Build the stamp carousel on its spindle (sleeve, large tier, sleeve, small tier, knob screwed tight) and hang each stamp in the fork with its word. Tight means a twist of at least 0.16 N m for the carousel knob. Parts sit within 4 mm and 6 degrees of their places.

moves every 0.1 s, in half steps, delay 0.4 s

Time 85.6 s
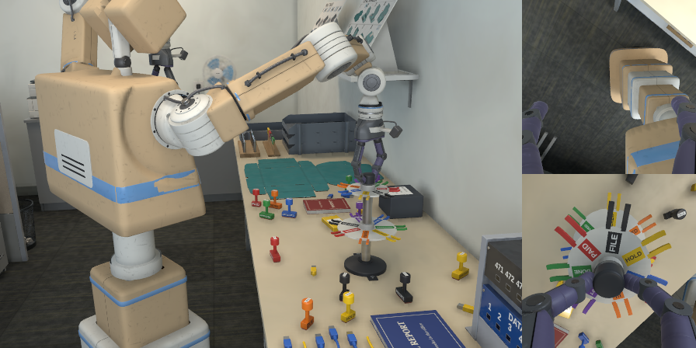C518 R565602549501600500415501447024t500479646i500520646e532524505 L427562623500600500566500425126t500575646i500426647e370493630

R497498497500616500500e498498506
R497496497502616501500e498498506
R497496497501618503500e498502506
R497496497501616503500
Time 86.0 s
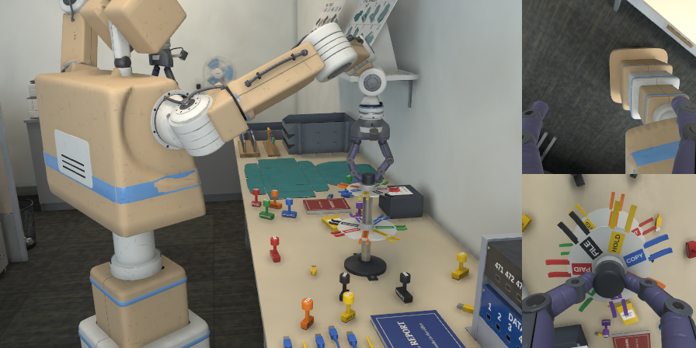C518 R565602549500600501403500525024t500479646i500520646e532524505 L427562623500600500566500425126t500575646i500426647e370493630

R497496497500614500500e500504506
R495498496500614500500e498498506
R494498498500616500500e497498507
R496496498501616503500
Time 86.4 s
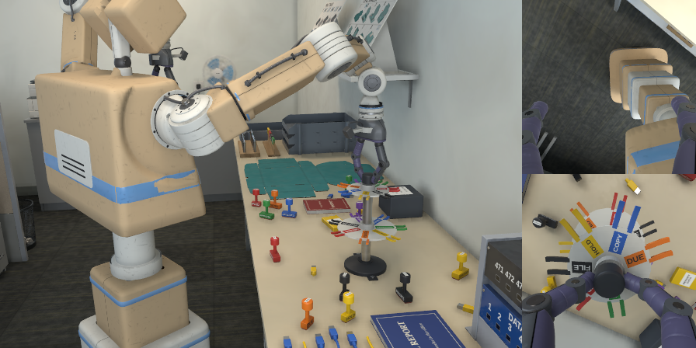C518 R565602549500600501454499589024t500480646i500520646e532523505 L427562623500600500566500425126t500575646i500426647e370493630

R496496498502616501500e500502506
R496498498502616501500
R496498498500616500500e500504506
R496496498501616503500
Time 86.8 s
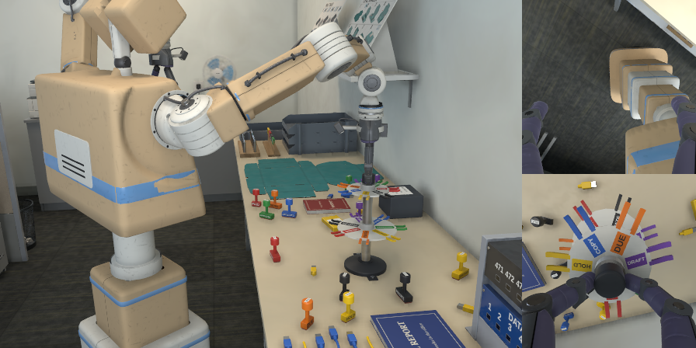C518 R565602549501600501523499597024t500480646i500521646e532523505 L427562623500600500566500425126t500575646i500426647e370493630

R496496498500590500500
R497498497500548500500
hold
hold
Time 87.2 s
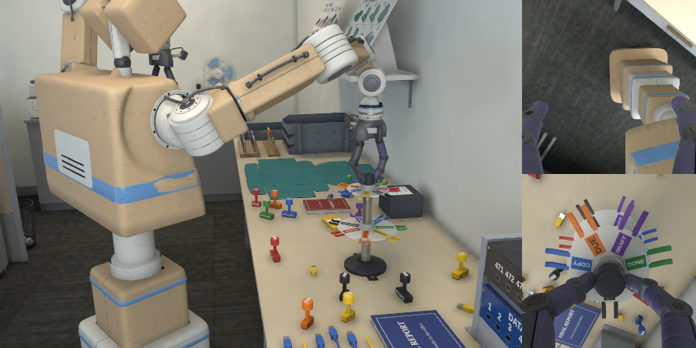C518 R565602549500600501588499548024t500480646i500521646e532524505 L427562623500600500566500425126t500575646i500426647e370493630

Rt500514495i500478492
Rt500505499i500492498
Rt500499500i500501500
Rt500497500i500503500
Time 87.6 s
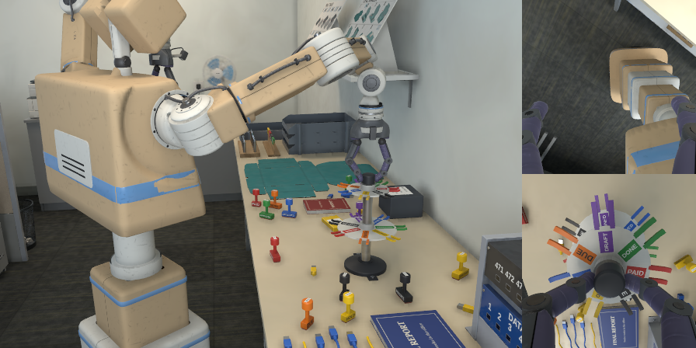C518 R565602549500600501600500498024t500480646i500521646e533526505 L427562623500600500566500425126t500575646i500426647e370493630

Rt500495500i500504500
R498498499t500495500i500505500
hold
Ri500502500
R496498498500494500500
R496496498500458500500
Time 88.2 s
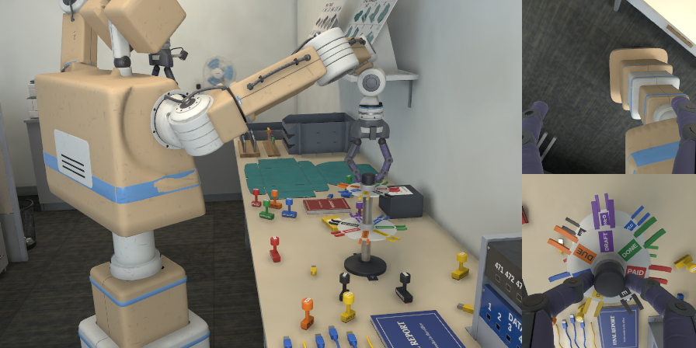C518 R565602549500600500600500499031t500476646i500524647e533525505 L427562623500600500566500425126t500575646i500426647e370493630

R496496498501418498500e492484503
R496498498501398498500
R497498497500394500500
R499496497500394500500
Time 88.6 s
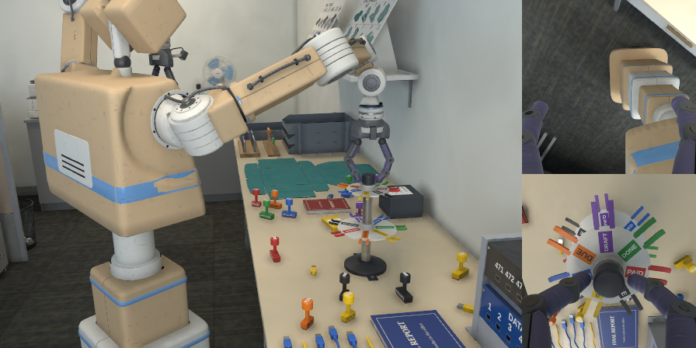C518 R565602549500600500600500500038t500473646i500527647e533526505 L427562623500600500566500425126t500575646i500426647e371493630

R498496499500392500500
R496498498501392498500
R496498498501392498500e498498506
R497498497499394497500e500502506
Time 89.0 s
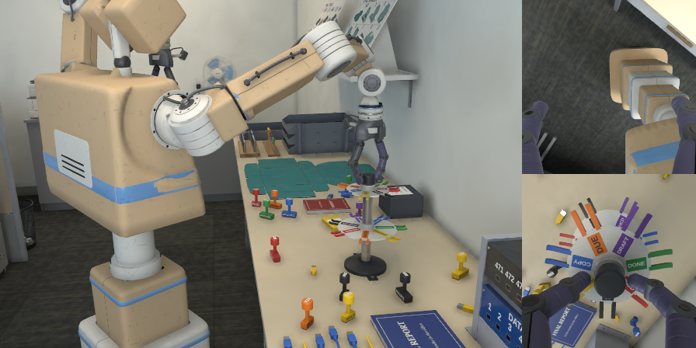C518 R565602549500600501579499561038t500473646i500527647e531522505 L427562623500600500566500425126t500575646i500426647e370493630

R498496499499394497500e501506509
R498496499500394500500
R497498497500394500500e501506507
R497498497498392499500
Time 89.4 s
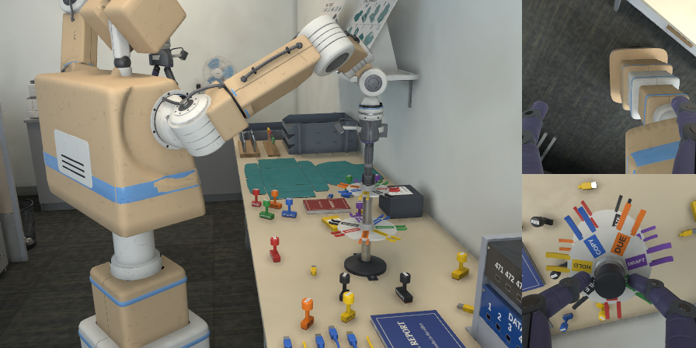C518 R565602549500600501523499597038t500473646i500527647e530520505 L427562623500600500566500425126t500575646i500426647e371493630

R496498498499392497500e500502506
R498496499501394498500e502504505
R498498499500394500500e503508503
R497498497498392499500
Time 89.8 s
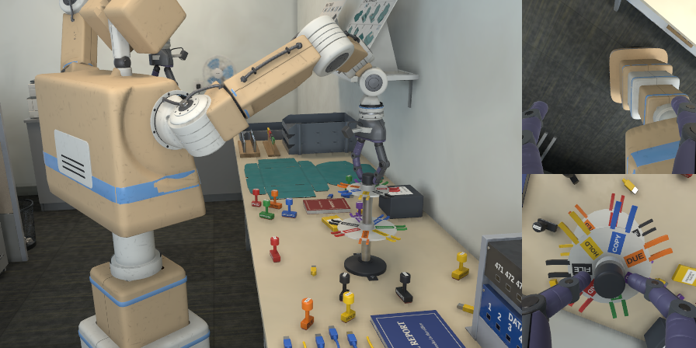C518 R565602549500600501441499581038t500473646i500527647e530520505 L427562623500600500566500425126t500575646i500426647e371493630

R496498498499392497500e498500506
R496496498501392498500e502506505
R498498499500400500500
R499498497500436500500
